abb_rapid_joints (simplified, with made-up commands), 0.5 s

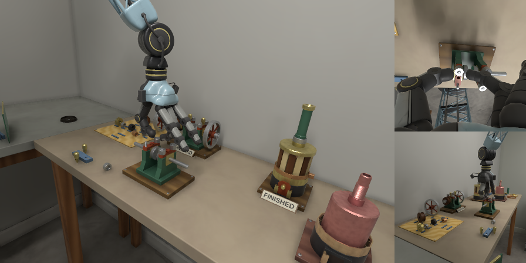R joints -23 36 -42 119 34 37 58, 606 -121 977, -1 -6 -100, -16 -99 6, 22, tips 0 -24 158, 30 124 157, 0 21 161, -30 124 158. Torso joints 568. Base. Camera 68 -464 1253, 87 35 -36, 40 -91 9
MoveAbsJ [-22.9,36.1,-41.6,119.3,34.2,36.9,58.0], v10, fine, tool0;
g_MoveTo 22.3;
Set_thumb [0.0,-24.2,157.9];
Set_index [30.3,124.4,157.0];
Set_middle [0.0,21.4,160.6];
Set_ring [-30.3,123.5,158.1];
Set_torso [567.5];
Set_base [0.0,0.0,0.0];

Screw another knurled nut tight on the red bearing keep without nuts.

MoveAbsJ [-7.5,31.9,-24.9,117.9,23.9,36.5,12.4], v150, fine, tool0;
Set_thumb [0.0,-24.6,158.3];
Set_index [30.3,124.5,156.8];
Set_middle [0.0,21.0,160.5];
Set_ring [-30.3,125.2,156.3];
Set_base [0.1,0.0,0.0];
